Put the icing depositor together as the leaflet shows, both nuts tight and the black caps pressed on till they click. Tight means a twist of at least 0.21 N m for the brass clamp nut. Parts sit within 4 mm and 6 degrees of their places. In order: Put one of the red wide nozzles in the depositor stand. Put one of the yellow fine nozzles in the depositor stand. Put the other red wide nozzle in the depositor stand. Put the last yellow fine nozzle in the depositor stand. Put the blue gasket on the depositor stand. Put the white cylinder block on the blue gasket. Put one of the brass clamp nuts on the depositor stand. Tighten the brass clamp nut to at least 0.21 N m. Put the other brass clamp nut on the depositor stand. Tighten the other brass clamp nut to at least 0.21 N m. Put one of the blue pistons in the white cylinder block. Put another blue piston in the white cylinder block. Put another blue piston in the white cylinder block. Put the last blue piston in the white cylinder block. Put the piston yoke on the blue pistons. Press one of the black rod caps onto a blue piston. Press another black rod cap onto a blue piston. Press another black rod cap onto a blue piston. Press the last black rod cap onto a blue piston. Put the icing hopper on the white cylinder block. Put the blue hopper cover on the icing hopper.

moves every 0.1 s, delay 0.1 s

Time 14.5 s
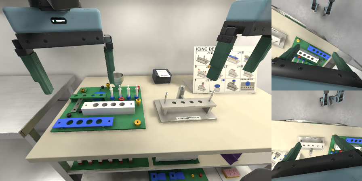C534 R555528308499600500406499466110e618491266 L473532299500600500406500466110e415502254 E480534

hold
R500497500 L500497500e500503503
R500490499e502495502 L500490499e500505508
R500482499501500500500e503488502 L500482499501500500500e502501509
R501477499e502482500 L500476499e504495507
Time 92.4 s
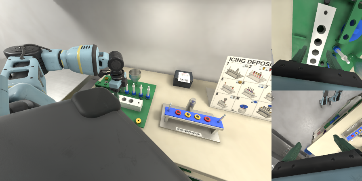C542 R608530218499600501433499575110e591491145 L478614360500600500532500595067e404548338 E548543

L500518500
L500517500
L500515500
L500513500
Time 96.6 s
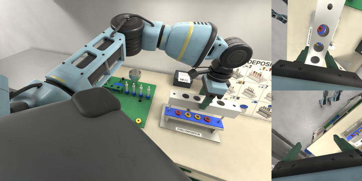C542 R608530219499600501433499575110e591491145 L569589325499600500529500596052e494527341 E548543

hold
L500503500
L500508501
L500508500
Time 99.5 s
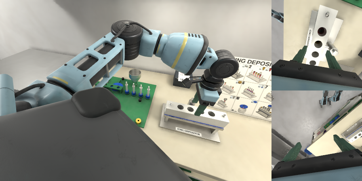C542 R608530219499600501433499575110e591491145 L567597326500600500525500597062e491530343 E548543

L455498501500483501500
L455501501500482500497
L455502501500482500500
L455504501499482501497
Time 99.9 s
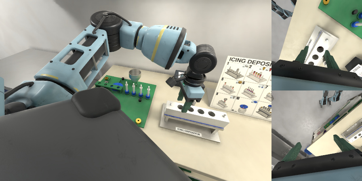C542 R608530218499600501433499575110e591491145 L548594326500600500499500600055e475526349 E548543

L455505502500482501500e459499506
L455507502500482500500
L455510501500482500500
L455515501500482501495
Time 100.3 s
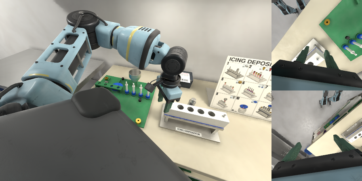C542 R608530218499600501433499575110e591491145 L525597327501600500469500595052e451528352 E548543

L458522501500483501500
L462530501500484500500
L470536501500488500500e474518498
L480537501500492500500e486515499
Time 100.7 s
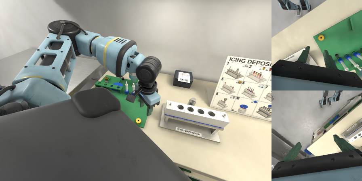C542 R608530218499600501433499575110e591491145 L509606327500600500447500585047e437534352 E548543

L490530500
L497522500
L500511500500500500500
hold
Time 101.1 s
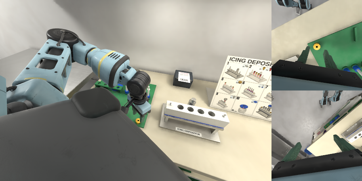C542 R607529218499600501433499575110e590491145 L503620327500600500441500581047e434539351 E548543

hold
L500506501500499501500
L500513501
L500516501
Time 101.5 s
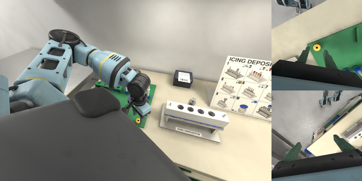C542 R608529218499600501433499575110e591491145 L503622327500600500441500581047e435540352 E548543

L500515500
L500514500e500510501
L500512500e500511500
hold
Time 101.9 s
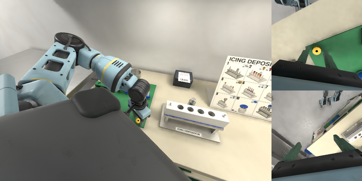C542 R608530219499600501433499575110e590491145 L504629327499600500441500580047e437545352 E548543

L500502500
hold
L500500500500500500470
hold
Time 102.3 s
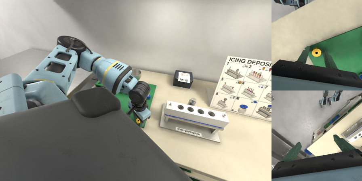C542 R608530219499600501433499575110e591491145 L504631327499600500441499580047e437545353 E548543

hold
hold
hold
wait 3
L500488500
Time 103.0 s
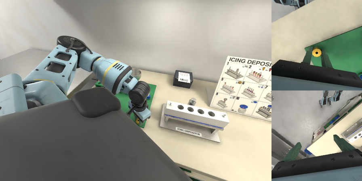C542 R608530219499600501433499575110e591491145 L504631327499600500441499580028e437545353 E548543

L500474500
L501463500500499500500
L504456499500498500500
L518458497500495500500e513479501
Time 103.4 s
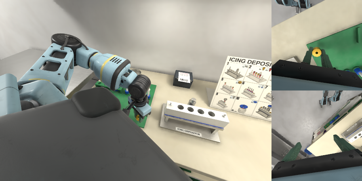C542 R608530219499600501433499575110e591491145 L504621328500600500440500580028e434542352 E548543

L533465496499490500500
L544474496499487501500
L549480495500485500500
L551485494500484500500
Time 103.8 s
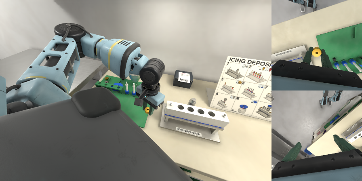C542 R608530219499600500433499575110e591491145 L520604326499600500428499569028e452532353 E548543

L551488494500484499500
L551490494500485499500e548490492
L552492494500485500500e550491488
L553492494500484500500e550495485
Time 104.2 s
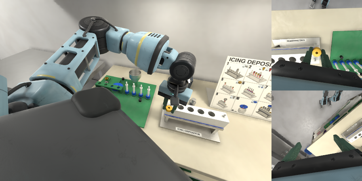C542 R608530219499600500433499575110e591491145 L539599323499600500415500552028e468529351 E548543

L553491494500484499500e545497483
L551493495500484499500e543499481
L551494495500484499500e544502478
L553495495500484500500e545503473
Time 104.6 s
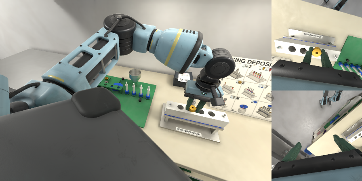C542 R608530219499600501433499575110e591491145 L563595321499600499404499529028e490527343 E548543

L553495495500484500500
L548498495500485499500
L543501496501487499500
L532505498501490500500
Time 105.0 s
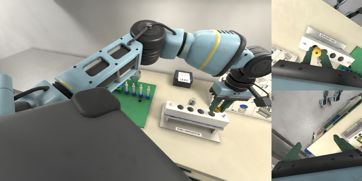C542 R608530219499600501433499575110e590491145 L586593318499600498400499505028e510530330 E548543

L520508499501494500500
L509506500500497499500
L503502501500499499500
hold
